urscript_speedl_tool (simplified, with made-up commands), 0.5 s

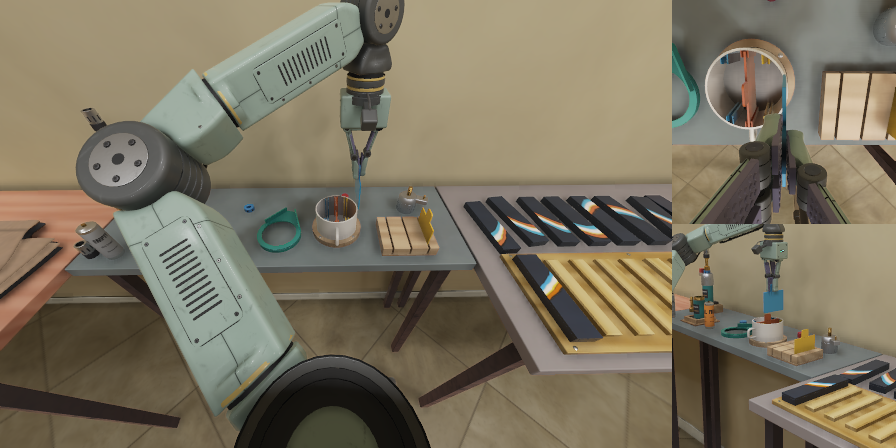R 50 259 431, 1 100 0, 100 -1 2, 2. Camera 467, 0 71 71, 100 0 0

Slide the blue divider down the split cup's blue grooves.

speedl(in_tool([0.026, -0.132, 0.045, 0.00, 0.00, 0.00]), a=5)
rq_move(255)
